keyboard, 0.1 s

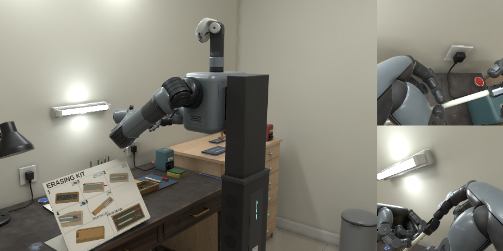R -237 408 2076, -51 46 -73, -86 -29 42, 25, tips 16 17 123, 26 75 125, 6 43 75, -13 40 66. L -288 450 2009, 65 61 45, 74 -36 -57, 0, tips 16 -36 108, 24 -52 110, 6 -45 63, -14 -43 56. Base. Camera 696, 0 19 98, 100 0 0

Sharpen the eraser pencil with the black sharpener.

R> a1 i6 q5 j8
